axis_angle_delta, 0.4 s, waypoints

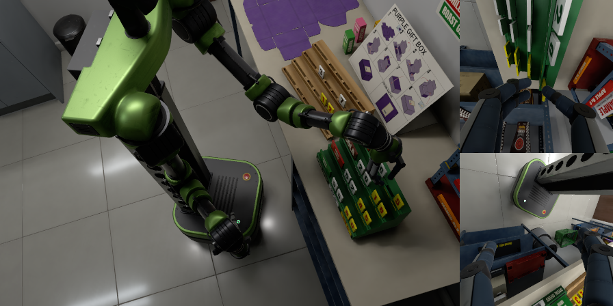R 279 -346 925, -17 47 -87, -52 71 48, 126, tips 0 -75 146, 12 74 147, -12 74 147. L 726 -145 1114, 19 -34 -92, 91 42 3, 17, tips 0 18 145, 12 -16 146, -12 -17 147. Base. Camera 497 -622 2210, -22 41 -89, 97 19 -15

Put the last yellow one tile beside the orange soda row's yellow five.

right position: 0.0 0.0 0.0; rotation: -0.93 -0.36 0.06 0.1; middle: 0.0 0.0 0.0
left position: -10.1 12.9 -1.8; rotation: 0.67 0.11 0.73 4.4; gripper: 1.7; thumb: 0.0 0.0 0.0; index: 0.0 0.0 0.0; middle: 0.0 0.0 0.0
base: 0.0 0.0 0.0
